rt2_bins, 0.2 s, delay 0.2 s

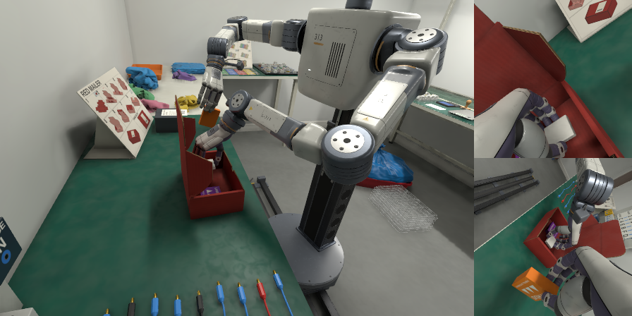R 419 -249 180, 32 -13 -94, 24 97 -5, 13, tips 16 32 124, 22 61 125, 3 61 126, -13 55 122, -28 57 109. L 506 -56 68, 0 0 -100, -97 26 0, 31, tips 15 -21 124, 21 -66 125, 4 -67 125, -13 -64 121, -27 -64 110. Base. Camera 773 556 496, -45 -73 -52, -87 49 6

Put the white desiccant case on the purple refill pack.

0 131 164 127 126 130 128 255 128 128 128 128 128 128 128 128 128 128 128 128 128 128 128 121 167 135 129 128 109 213 128 128 128 128 128 128 128 128 128 128 128 128 128 128 128 128 128 128
